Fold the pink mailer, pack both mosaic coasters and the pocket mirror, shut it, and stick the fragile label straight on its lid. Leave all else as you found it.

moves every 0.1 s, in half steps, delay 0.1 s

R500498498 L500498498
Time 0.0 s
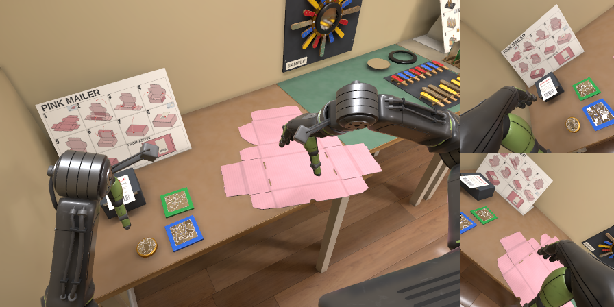C545 R532630379500600500447500585096t515488623i521606624m504606625r487607622l472604602e613616364 L431628348500600500553500415096t515512623i521394624m504394625r487393622l472396602e429637279

R500494498 L500494498
R500484498e500486500 L502484498e500486500
R502468498e500470500 L502468498e500472500
R502454498e500460500 L500454496e500458500
R500448496e496456500 L500448496e502452502
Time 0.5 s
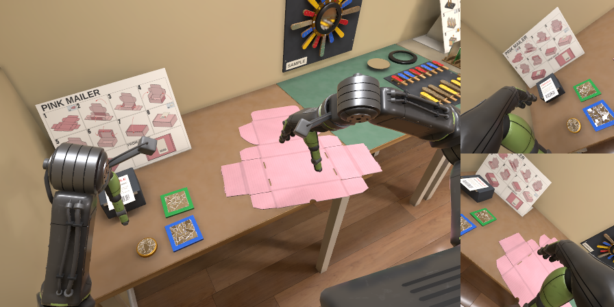C545 R532626379500600500447500585096t515488623i521606624m504606625r487607622l472604602e613613364 L431623348500600500553500415096t515512623i521394624m504394625r487393622l472396602e429633280

R500450496e496456500 L500452498e500456502
R500458498e498462500 L500460498e500462502
R500466498e498468500 L500466498e500468500
R500468498e498470502 L500468498e500470500
R500462496e498464502 L502462498e500464500
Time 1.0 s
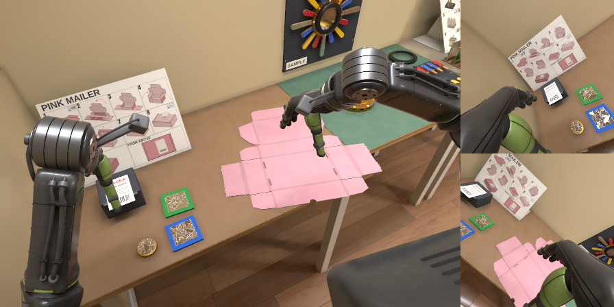C545 R532615379500600500447500585096t515488623i521606624m504606625r487607622l472604602e612602364 L431612348500600500553500415096t515512623i521394624m504394625r487393622l472396602e429622280

R500454496e500456500 L502454498e500458500
R500458498e500460500 L500458496e500460500
R502460498e500464500 L500460496e500464500
R500462498e500466500 L500462496e500466500
R500466496e498468500 L502468498e500470500
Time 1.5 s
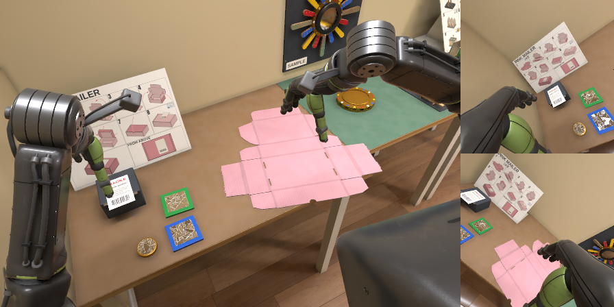C545 R532604379500600500447500585096t515488623i521606624m504606625r487607622l472604602e612592364 L431601348500600500553500415096t515512623i521394624m504394625r487393622l472396602e429612280

R500468496e498470502 L502470498e500470500
R500470496e502468502 L500470498e500470498
R500480498e504474500 L500478496e500478496
R502492498 L500492496
hold
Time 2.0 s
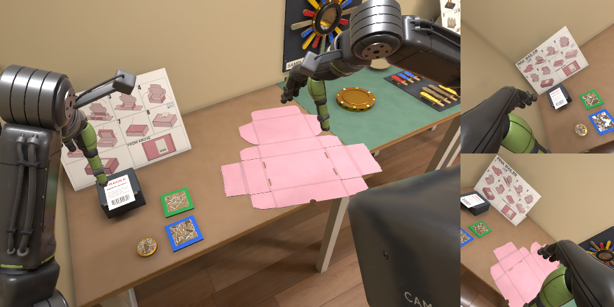C545 R532598379500600500447500585096t515488623i521606624m504606625r487607622l472604602e613583364 L431595348500600500553500415096t515512623i521394624m504394625r487393622l472396602e429604279

hold
hold
hold
B500499500
B502492498
B505482496
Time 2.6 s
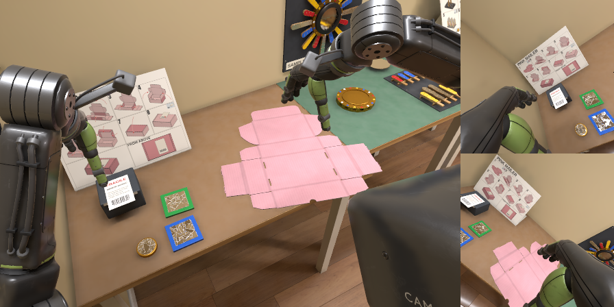C545 R532598379500600500447500585096t515488623i521606624m504606625r487607622l472604602e613583364 L431595348500600500553500415096t515512623i521394624m504394625r487393622l472396602e429604279

B507472494
R511502509 B509463492
B511454489
B513447488
B514444488
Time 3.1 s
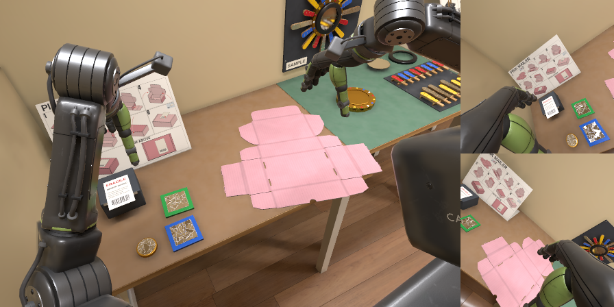C545 R547598391500600500449500586096t515488623i521606624m504606625r487607622l472604602e628584374 L445595362501600500551500414096t515512623i521394624m504394625r487393622l472396602e441604295

B515441487
B515439486
B514440486
B513443487
B513447488
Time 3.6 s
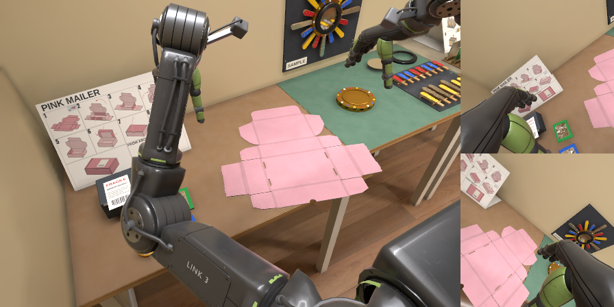C545 R577598414500600500453500588096t515488623i521606624m504606625r487607622l472604602e657583393 L474595390500600500547500412096t515512623i521394624m504394625r487393622l472396602e466604322

B512453490
B510461492
B507470493
B505480495
B503491498
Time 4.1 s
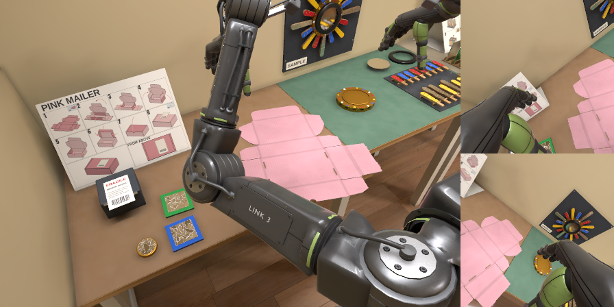C545 R600598430500600500457500590096t515488623i521606624m504606625r487607622l472604602e678583406 L497595410500600500544500410096t515512623i521394624m504394625r487393622l472396602e486604342

hold
hold
hold
hold
hold
